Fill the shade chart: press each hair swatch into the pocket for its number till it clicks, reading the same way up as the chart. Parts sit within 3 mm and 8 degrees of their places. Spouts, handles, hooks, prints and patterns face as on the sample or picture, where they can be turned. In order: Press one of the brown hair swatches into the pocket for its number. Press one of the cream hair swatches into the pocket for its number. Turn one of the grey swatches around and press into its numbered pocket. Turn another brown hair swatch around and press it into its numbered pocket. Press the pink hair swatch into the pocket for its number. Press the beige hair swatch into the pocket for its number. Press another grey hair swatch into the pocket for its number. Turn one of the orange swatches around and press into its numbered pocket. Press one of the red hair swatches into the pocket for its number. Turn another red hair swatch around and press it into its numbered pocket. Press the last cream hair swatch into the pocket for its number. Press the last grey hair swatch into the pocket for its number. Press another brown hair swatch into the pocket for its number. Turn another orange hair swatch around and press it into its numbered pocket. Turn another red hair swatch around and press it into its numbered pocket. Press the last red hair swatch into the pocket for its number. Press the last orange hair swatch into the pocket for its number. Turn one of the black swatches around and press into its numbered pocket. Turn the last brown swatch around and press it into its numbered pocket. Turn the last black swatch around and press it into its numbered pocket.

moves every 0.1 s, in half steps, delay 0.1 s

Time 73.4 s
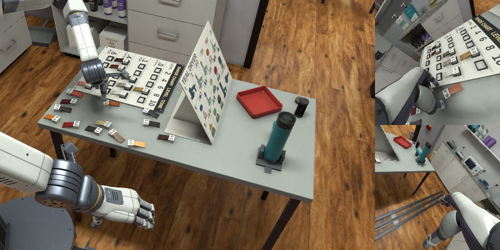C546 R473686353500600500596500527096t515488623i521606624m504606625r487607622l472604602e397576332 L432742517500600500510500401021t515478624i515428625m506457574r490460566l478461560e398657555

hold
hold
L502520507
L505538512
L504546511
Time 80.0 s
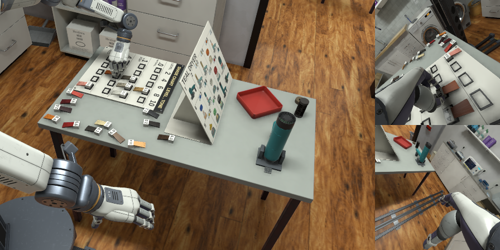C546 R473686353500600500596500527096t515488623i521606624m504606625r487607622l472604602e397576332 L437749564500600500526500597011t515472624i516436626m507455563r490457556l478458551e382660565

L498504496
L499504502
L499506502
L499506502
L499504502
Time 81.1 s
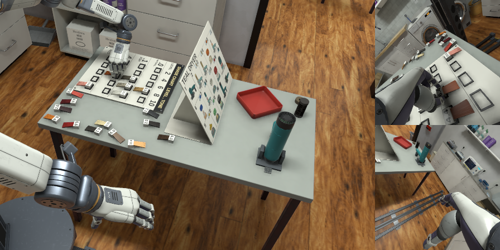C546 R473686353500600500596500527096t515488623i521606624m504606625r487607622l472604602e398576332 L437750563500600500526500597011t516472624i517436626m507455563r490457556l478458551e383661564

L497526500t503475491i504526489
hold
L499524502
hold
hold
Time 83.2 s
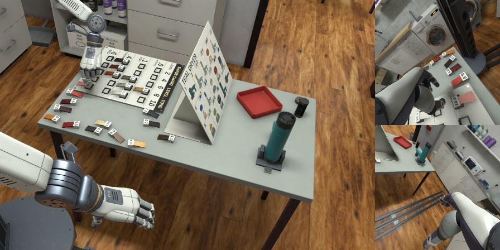C546 R473686353500600500596500527096t515488623i521606624m504606625r487607622l472604602e398576332 L412738533500600501514499599020t514478624i515429625m506456573r490459563l479461559e354647576

L454514443497494500500r500500502
L467520461499496502500
L481520479
L492516488
L498510496
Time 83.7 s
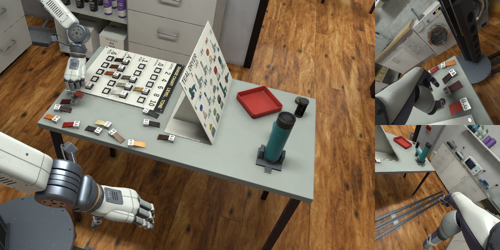C546 R473686353500600500596500527096t515488623i521606624m504606625r487607622l472604602e398576332 L401742519500600501509499600020t514478624i515429625m506456574r490459566l479461560e350648576

hold
hold
hold
L497518497500498500500
L494538492
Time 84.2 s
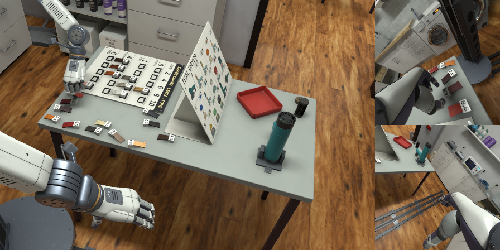C546 R473686353500600500596500527096t515488623i521606624m504606625r487607622l472604602e398576332 L401743519500600500509500600020t514478624i515429625m506456574r490459566l479461560e350648576

L494546492
L497540495t501496501i500505500e521510497
L498526499
Li500505500
Lt500495500i500506500
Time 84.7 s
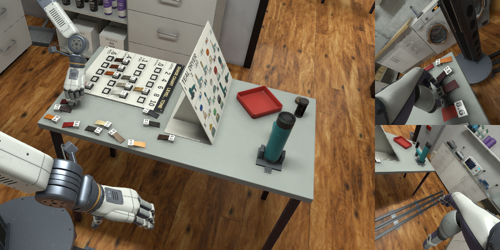C546 R473686353500600500596500527096t515488623i521606624m504606625r487607622l472604602e398576332 L400752518500600500508500600015t515474625i515433626m506456574r490459566l479461560e354651575

Lt500495500
Lt500498499i500502499
Lt501494498i501506498m500500499r500500499l500500499
Lt501489497i502511497m500500497r500500497l501500497
L500498500t501486496i502513496
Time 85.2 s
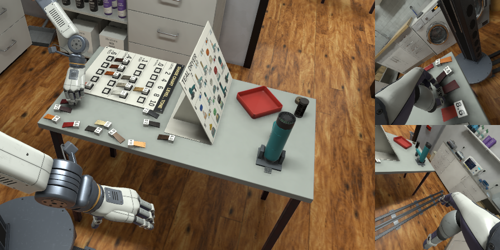C546 R473686353500600500596500527096t515488623i521606624m504606625r487607622l472604602e398576332 L400752518500600500508500600012t515473624i515435625m506456574r490459565l479461559e354651575

L500484500m500500497r500500497
L500470503m500500497r500500497l501500497
L506458518500502500500m500500497
L513456540500504500500t501487497m500500497r500500497
L522460566500506500500m500500497r500500497l500500498
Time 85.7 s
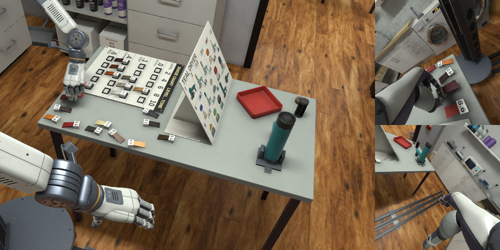C546 R473686353500600500596500527096t515488623i521606624m504606625r487607622l472604602e398576332 L401746520500600500509500600011t515472624i516435625m506456569r490460561l480461555e351649576

L529468586500506500500
L532476595499508502500m500500497r500499497l500500498
L532482598499508502500
L532486598500508500500m500500497l500499499e521492500
L533490597503508500500
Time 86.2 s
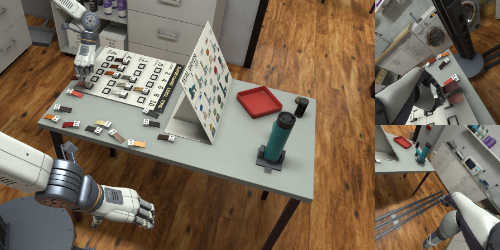C546 R473686353500600500596500527096t515488623i521606624m504606625r487607622l472604602e398576332 L408739542500600499515501599011t515472624i516435625m506456565r491459557l479461552e349647576

L533494600503508500500m500499498r499499499l500499499
L533500600502508501500
L533506600500508500500
L533510597500508500500r500498499l500499499
L528516587502508501500
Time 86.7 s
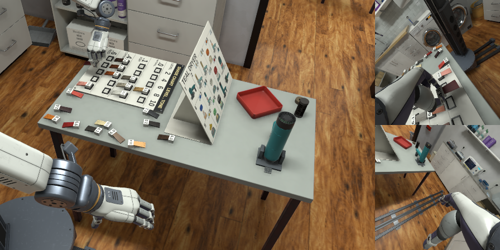C546 R473686353500600500596500527096t515488623i521606624m504606625r487607622l472604602e397577332 L417739569500600499523501597012t515472624i516435625m506455562r490458556l478459551e360649575

L524522573502506501500
L517528554503504500500
L511530536
L506524518e529514488
L503516508500502500500
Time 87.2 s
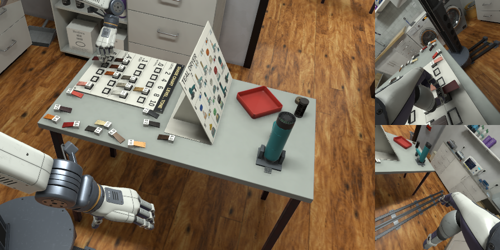C546 R473686353500600500596500527096t515488623i521606624m504606625r487607622l472604602e397577333 L421744581500600500526500597012t515472624i516435625m506455562r490457555l478459551e371655571

hold
L500504500
hold
hold
L499510502t502485496i502515496
L499516502502502501500t502483495i502516495
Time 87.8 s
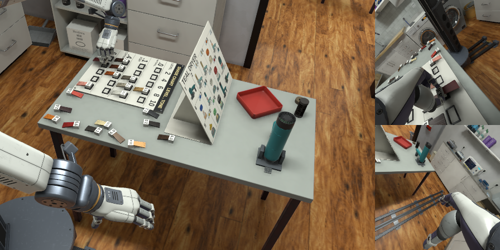C546 R473686353500600500596500527096t515488623i521606624m504606625r487607622l472604602e398576332 L421746582500600500526500596012t515472624i515435625m506455562r490457555l478459551e374657569

L501518498
L505512497
Li503517495
L501504496
hold
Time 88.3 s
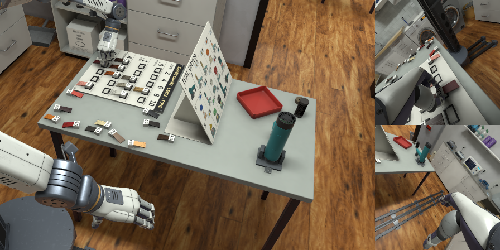C546 R473686353500600500596500527096t515488623i521606624m504606625r487607622l472604602e398576332 L422749582499600500527500596011t515472624i515435625m506455562r490457555l478459551e375659568

L498504496
L497504500
L499508502
hold
hold
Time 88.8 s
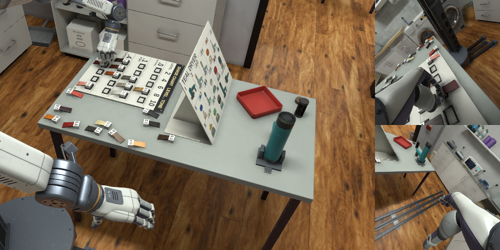C546 R473686353500600500596500527096t515488623i521606624m504606625r487607622l472604602e398576332 L422750581499600500527500596011t516472624i516436625m506455562r490457555l478459551e375659568

L499504502
hold
hold
L499512502t502476492i503523491
L499520502t503474491i504525490
L500524500
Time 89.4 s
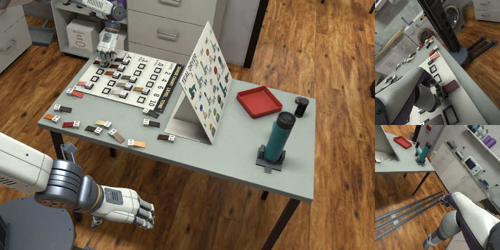C546 R473686353500600500596500527096t515488623i521606624m504606625r487607622l472604602e398576332 L422751581500600500527500596011t515472624i515436625m506455562r490457555l478459551e376660568

L497524500
L497524500500500500500
hold
hold
L497512503t501480494i502518494
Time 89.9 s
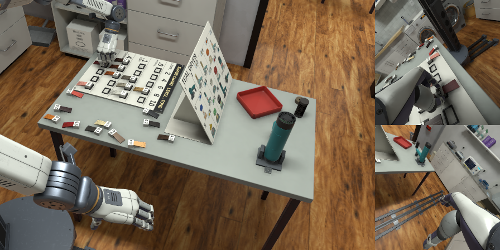C546 R472686352500600500596500527096t515488623i521606624m504606625r487607622l472604602e398576332 L422751581501600501527499596011t516472624i517437625m506455562r490457555l478459551e376660568

L497502503t500493498i500506498
L499502502t500501500i500499500
L499498502t500503500i500497500
L499486502t501505500i501496500
L497472497
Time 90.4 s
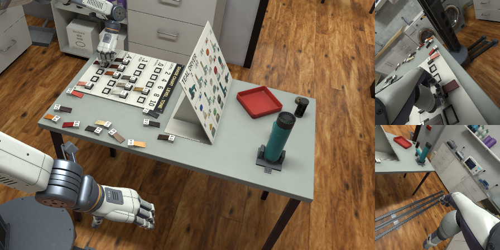C546 R473686353500600500596500527096t515488623i521606624m504606625r487607622l472604602e397576332 L422750581500600500527500596014t516474624i516434625m506455562r490457555l478459551e375660568

L488462480t500503500
L475456455i499499500m500501505r500502504l500501501e441448529
L459460428500498500500i499498500m500501506l500502505
L449468409500496500500t499500500m500499507r500502507l500501504
L442478398500494500500i499498500m500500506l501501506
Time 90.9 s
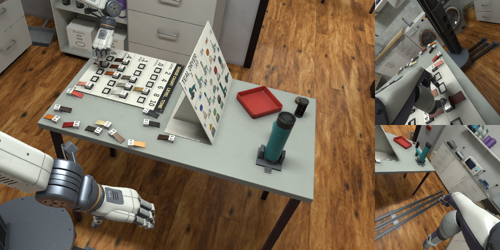C546 R473686353500600500596500527096t515488623i521606624m504606625r487607622l472604602e397576332 L416741571500600501526499596019t516478624i516430625m506456567r490458559l478460553e359649575

L442486395497496500500m500500505r500500502
L442492395497496500500m500501504r500500502l501501504
L442498398497496500500r500500502l500500502
L447504405l500500502
L452510417497496500500r500500502e473496501
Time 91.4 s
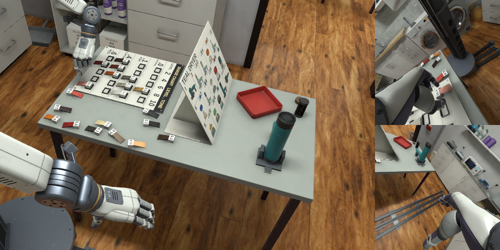C546 R473686353500600500596500527096t515488623i521606624m504606625r487607622l472604602e397576332 L403738548500600501523499597020t515478624i515429625m507456573r490459564l479461559e345646577

L465516436
L475520455500498500500r500501501
L487518476r500501501
L493514489
L498508496
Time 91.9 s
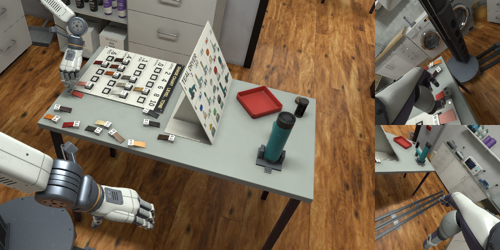C546 R473686353500600500596500527096t515488623i521606624m504606625r487607622l472604602e397576332 L395742534500600501521499598020t515478624i515429625m507456574r490460566l479461560e341646577

hold
L500502500
hold
hold
L495518496
L489536491
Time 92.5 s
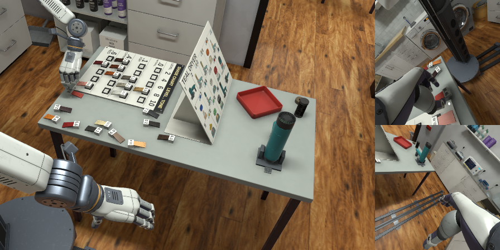C546 R473686353500600500596500527096t515488623i521606624m504606625r487607622l472604602e397576332 L395743533500600501521499598020t515478624i515429625m507456574r490460566l479461560e342647577

L489544491
L495536496
L500522497500498500500
L498510496500494500500
L498502493498490499500
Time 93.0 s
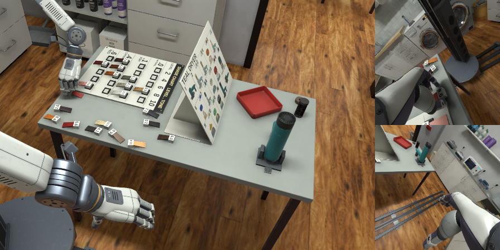C546 R473686353500600500596500527096t515488623i521606624m504606625r487607622l472604602e397576332 L393751531500600500521500598020t515478624i515429625m507456574r490460566l479461560e345650576

L498500493500490500500t500496500i500504500
L500502494500494500500
L500504497t500496500
Lt500497500i500504500
Lt500497500i500504500
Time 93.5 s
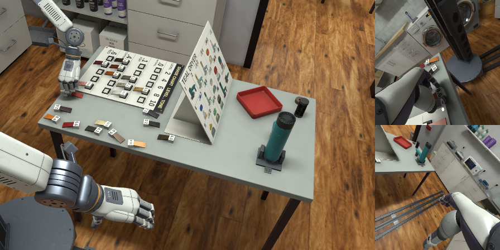C546 R473686353500600500596500527096t515488623i521606624m504606625r487607622l472604602e397576332 L393752530500600500515500599015t515474624i515432625m507456574r490460566l479461560e344650576

Lt500497500
Lt500499500i500502500
Lt500494498i501506498m500500499r500500498l500500498
L500496500t501489497i502511497m500500497r500500497l501500497
L500484500t501488497i502512497
L502470501500496500500m500500497r500500497l501499497
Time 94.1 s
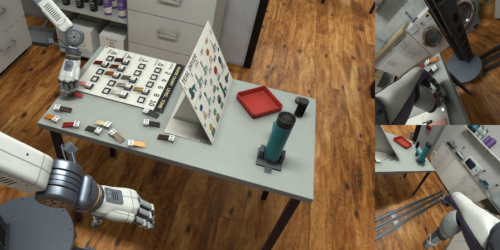C546 R473686353500600500596500527096t515488623i521606624m504606625r487607622l472604602e397576332 L393752530500600500515500599011t515472624i516435625m507456572r490460564l479461558e344650576

L505462507500480500500t501488497i501511497m500500497r500500497
L511460512500458500500m500500497l500500498
L516466519500438500500m500500497r500500497l500500498
L517474520500428500500
L517480523500422500500m500500497r500499497l500499498
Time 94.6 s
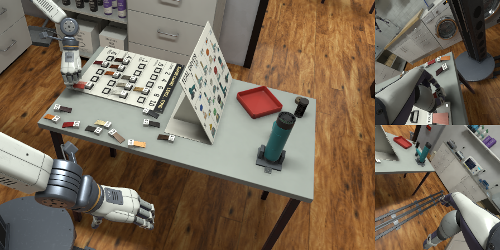C546 R473686353500600500596500527096t515488623i521606624m504606625r487607622l472604602e397576332 L395743533500600500483500599011t516472624i515435625m507456567r490460560l479460554e334646576

L519484524500420500500
L519486524498420499500
L520490523501422498500m500499498r499499498l500499498
L517492520501432498500
L515494516500442500500
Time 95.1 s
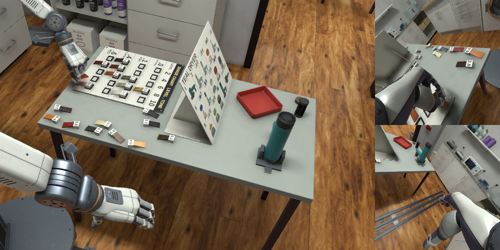C546 R473686353500600500596500527096t515488623i521606624m504606625r487607622l472604602e397576332 L400740539500600501425499566011t516472624i515435625m507456564r490459557l479459552e321643574

L514494515500448500500m500499499r500498499
L511496515500450500500
L510496513500452500500
Re502500501 L511498515500452500500e491508498
L514498515500448500500
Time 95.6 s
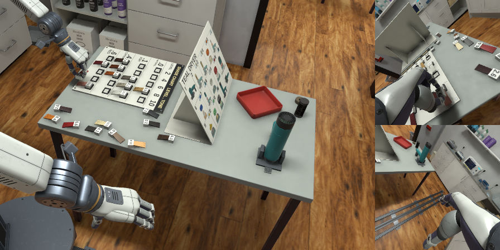C546 R473686353500600500596500527096t515488623i521606624m504606625r487607622l472604602e397576332 L403738543499600500403499524012t516472624i515435625m507454563r490457556l478459551e317642573

L517498517500442500500
L516498519500436500500
L519498521501430498500
L520500523501424498500
L522502524501420498500
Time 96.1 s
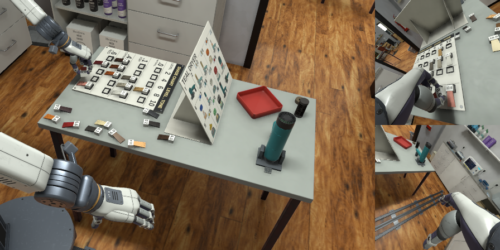C546 R473686353500600500596500527096t515488623i521606624m504606625r487607622l472604602e398576332 L406738547499600500403499475012t516472624i515435625m507454563r490457556l478459551e321643574

L522504524500418500500e575514511
L522508524500418500500e582520509
L520512523500420500500
L519514521500426500500
L516518519500434500500
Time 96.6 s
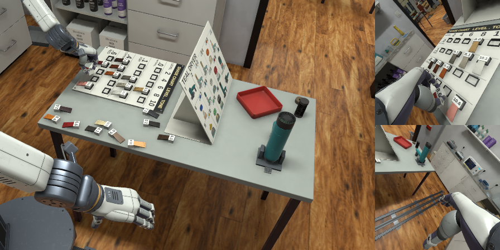C546 R473686353500600500596500527096t515488623i521606624m504606625r487607622l472604602e398576333 L412740553500600500441500419012t516472624i515435625m507454563r490457556l478459551e339647576

L512524513502448501500
L509526511502462501500
L506522508500476500500
L502518504500488500500
hold
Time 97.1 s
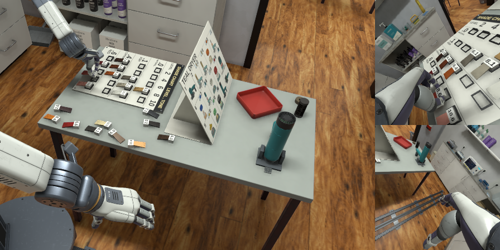C546 R473686353500600500596500527096t515488623i521606624m504606625r487607622l472604602e398576333 L414746556500600500474500403012t516472624i515435625m507454563r490457556l478459551e353652575

hold
hold
L501510498500504500500t502486496i502513496
L503518500499506502500t501485496i502515496
L503518500t501483495i502516495
L504512498e513502498
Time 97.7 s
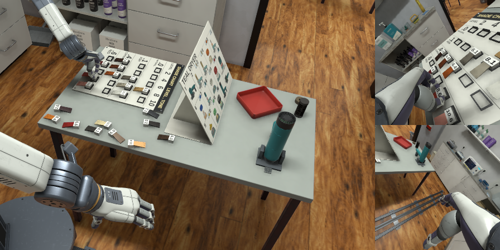C546 R473686353500600500596500527096t515488623i521606624m504606625r487607622l472604602e398576332 L414748556500600500472500404012t516471624i515435625m507454563r490457556l478459551e354653575

L503506497e511498499
L501504496
hold
L500502497
L498506499
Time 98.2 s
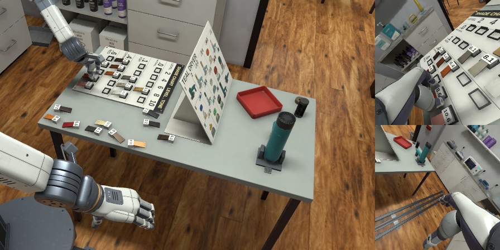C546 R473686353500600500596500527096t515488623i521606624m504606625r487607622l472604602e397576333 L415749555499600500472500404011t515471624i515435625m507454563r490457556l478459551e356653575

L499508502
L499506502
Lt503484496
hold
hold
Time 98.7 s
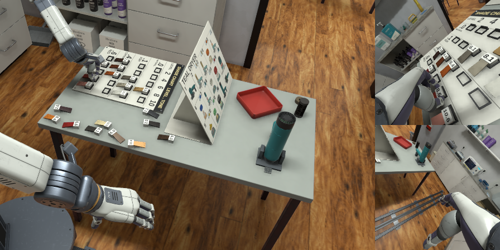C546 R473686353500600500596500527096t515488623i521606624m504606625r487607622l472604602e397576333 L415750555500600500471500404011t515471624i515435625m507454563r490457556l478459551e356654575

L500512500t503477492i504523492
L498520499t503475491i504524491
L498522499500500500500i505525491
L498524499
hold
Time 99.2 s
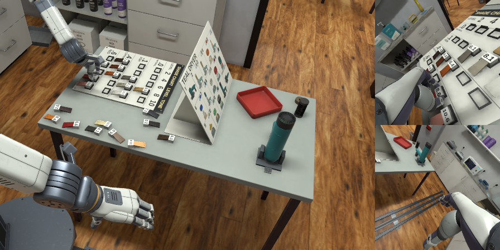C546 R472686353500600500596500527096t515488623i521606624m504606625r487607622l472604602e397576333 L415751555500600501472501404010t515470624i515435625m507454563r490457556l478459551e357654575

hold
hold
hold
L506512500t500487497i499514496
L506502500t501500500i500501500
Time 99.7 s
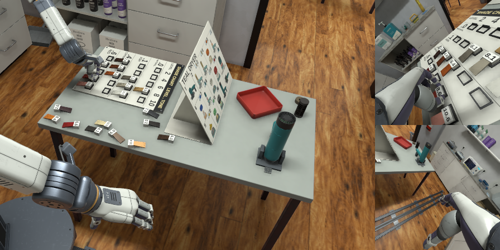C546 R472686352500600500596500527096t515488623i521606624m504606625r487607622l472604602e397577332 L414751555500600501473501404010t517470623i520434626m507454563r490457556l478459551e356654575

L506500500t500502500i501498500
L506498500t500503500i501496500
L503486500i501497500
L503472497
L507464480t500502500i500501500m500500501
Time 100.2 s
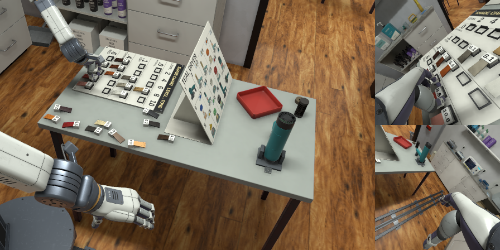C546 R473686353500600500596500527096t515488623i521606624m504606625r487607622l472604602e397576333 L415750555500600500472500404016t517473624i520431626m507454563r490457556l478459551e356654575

L514462456500502500500t499503500i497500500m500501505r500501502l501502503
L524466429500504500500i497499500m500501506r500502506l500502505e550502490
L531472411500506500500t499503501i497498500m500500506r500502505l500501504e574508481
L535480401500506500500i497498500m499500506r500503504l500501502e589514473
L535486398500506500500m499501505r500502503l500500502
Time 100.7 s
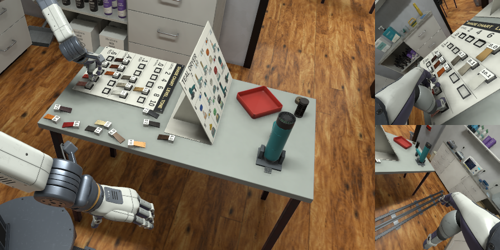C546 R473686353500600500596500527096t515488623i521606624m504606625r487607622l472604602e397576333 L419741543500600500469500405019t516476624i518430626m507455569r490459561l478460555e363653573

L535490398t499500500r500501503
L533492397500504500500
L533494397499506502500m500500501r500500502l501500502e591526443
L535498398499506502500r500500502e587524438
L536500399500506500500r500499501e583526431
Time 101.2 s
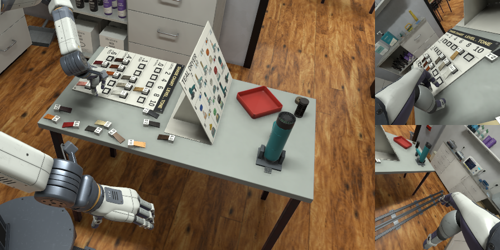C546 R473686353500600500596500527096t515488623i521606624m504606625r487607622l472604602e398576333 L428738514500600500465500406020t515477625i515428626m506456574r490461565l478461558e390661559

L533504400500506500500r500499501l500500501e575530427
L528508408l500500501e564530428
L525512421500504500500e550528435
L521516439e536522449
L514518456498504499500e524516463
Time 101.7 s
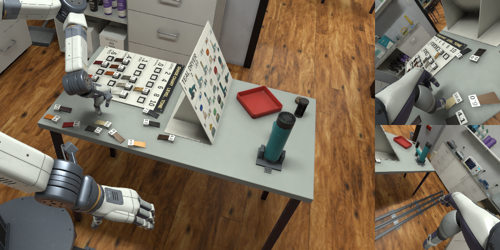C546 R473686353500600500596500527096t515488623i521606624m504606625r487607622l472604602e398576333 L435739493500600500461500408020t515477625i515428626m506456574r490460566l479461559e404667545

L508516475
L503512490
L501508498
L500504500
hold
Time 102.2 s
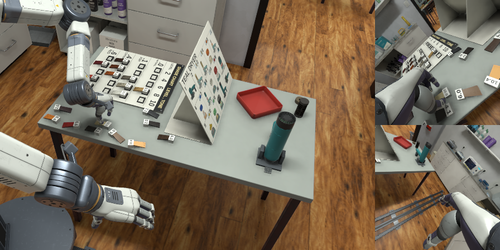C546 R473686353500600500596500527096t515488623i521606624m504606625r487607622l472604602e397576333 L437743487500600500460500408020t515477625i515428626m506456574r490460566l479461559e407670539

hold
L505518504500498500500
L509538508
L509546508
L506540505500498500500t500494500i500506500
L502524501
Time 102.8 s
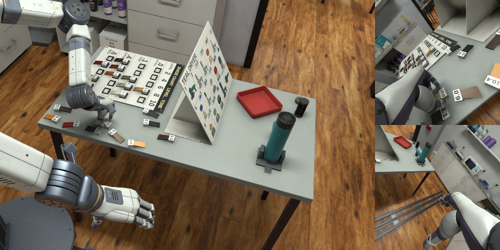C546 R473686353500600500596500527096t515488623i521606624m504606625r487607622l472604602e397576332 L439749488500600500461500408020t515477625i515428626m506456574r490460566l479461559e406673539

L500512500i500507500
Lt500495500i500507500
Lt500497499i500505499
Lt501492498i501509497m500500498r500500498l500500499
Lt501487496i502513495m500500497r500500497l501500497
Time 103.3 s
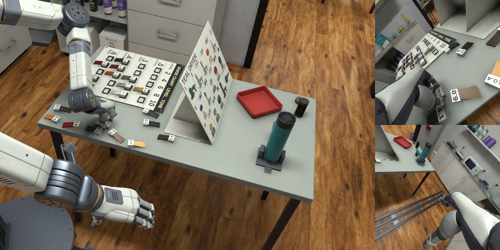C546 R473686353500600500596500527096t515488623i521606624m504606625r487607622l472604602e397576333 L439752488500600500461500408012t515472625i515434627m506456574r490460566l479461559e406675538

Lt501486496
L500496500t501486496i501513496m500500497r500500497
L500484500m500500497r500500497l500500498
L502468504m500500497l500500498e505478507
L513456516m500500497r500500497l500500498
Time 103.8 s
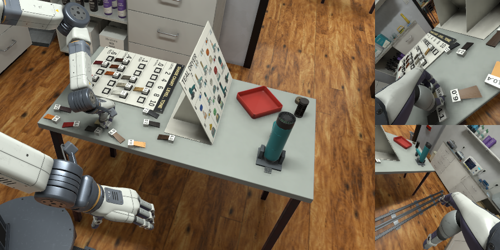C546 R473686353500600500596500527096t515488623i521606624m504606625r487607622l472604602e397576333 L439751488500600500461500408011t515472624i515435625m506456570r490460562l479461556e406674538

L524450534500496500500m500500497r500500497l500499498
L541456556500494500500
L555464574500492500500m500500497r500499498l500499498
L562474585500492500500e484460537
L565482587500492500500
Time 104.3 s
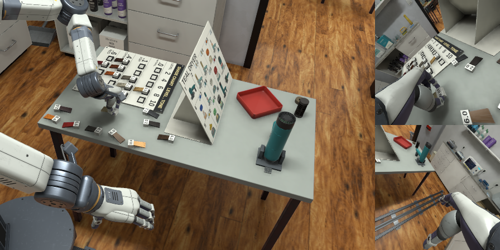C546 R473686353500600500596500527096t515488623i521606624m504606625r487607622l472604602e398576332 L448740501500600500465500406011t515472624i515435625m506456565r491460558l479459553e403664547

L564492589500492500500m500499498r499499499l500499499
L563502586500492500500
L559512579500492500500
L548522567501492498500r500499499e500498500
L533530547
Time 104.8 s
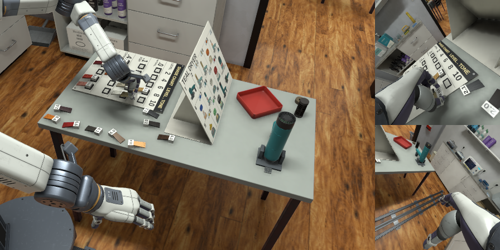C546 R473686353500600500596500527096t515488623i521606624m504606625r487607622l472604602e397576332 L462739520499600500471499404011t515471624i515435625m506455563r490459557l478458552e401661551

L522532529501498498500
L510526513
L503518505
L500508500500500500500
hold
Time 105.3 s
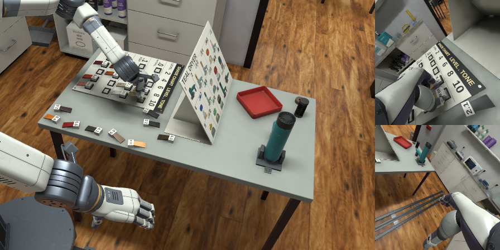C546 R473686353500600500596500527096t515488623i521606624m504606625r487607622l472604602e398576332 L467746527500600500474500404011t515471624i515435625m506455563r490458556l478458551e401663550

hold
L500508500500504500500t501484496i503516496r500499499l500500499
L502516501500506500500t501483495i503517495
L502518501i503518495
L504512498t501482495
